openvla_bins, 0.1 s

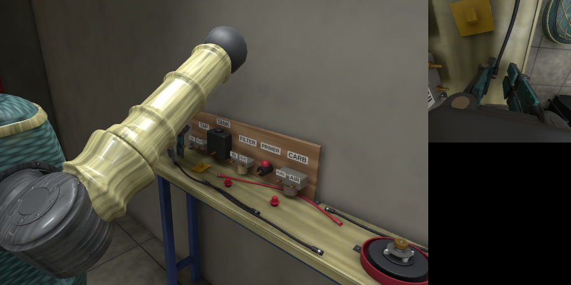R -160 45 1278, 2 93 36, -86 19 -46, 26. Camera 565, -2 -93 -36

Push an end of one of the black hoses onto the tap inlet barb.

129 134 132 128 127 127 60
